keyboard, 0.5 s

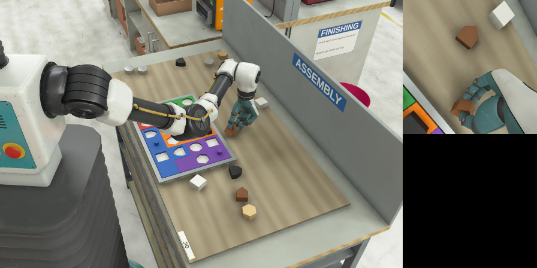R 118 978 1095, -46 79 -40, 60 61 52, 18, tips 15 29 124, 23 62 125, 6 61 125, -10 43 56, -22 42 51. Base. Camera 1021, 0 68 73, 100 0 0

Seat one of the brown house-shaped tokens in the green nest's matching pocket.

> r1 i2 l2 z8 thumb -1 -15 3 index 1 8 1 middle 0 10 3
